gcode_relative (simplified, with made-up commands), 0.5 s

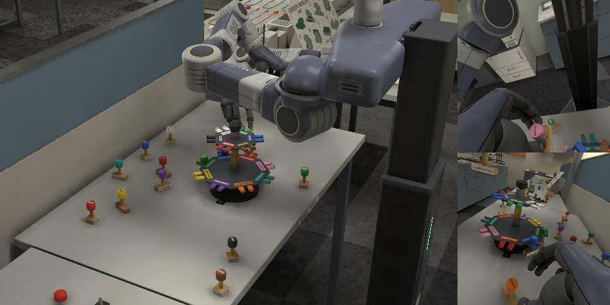R 459 -282 92, -40 23 -89, 17 97 17, 41, tips 15 19 125, 24 75 125, 6 75 125, -10 40 66, -22 39 60. L 317 -150 274, -8 20 -98, 93 36 0, 17, tips 15 -29 124, 24 -61 125, 7 -61 126, -10 -43 56, -22 -42 51. Base. Camera -366 1414 1005, 41 -78 -47, -89 -46 1

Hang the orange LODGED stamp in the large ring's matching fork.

T1 G91 G1 X0.0 Y0.0 Z0.0 A0.0 B0.0 C0.0 S41.0
T2 G91 G1 X-31.1 Y-21.2 Z-104.1 A-0.3 B0.4 C-28.9 S1.9
T2 M100 (thumb) 0.7 -2.4 -0.8
T2 M100 (index) -0.2 0.9 0.1
T2 M100 (middle) -0.7 1.0 0.0
